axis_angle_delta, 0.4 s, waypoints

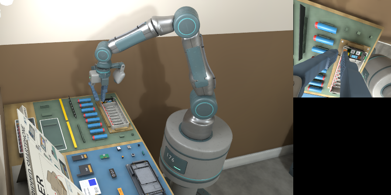R 357 -357 55, 0 0 -100, -93 37 0, 13. Base. Camera 1198 658 958, -63 -55 -55, -71 69 13

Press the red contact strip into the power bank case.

position: 2.4 6.0 0.5; rotation: 0.23 0.92 0.31 0.8
base: 0.0 0.0 0.1
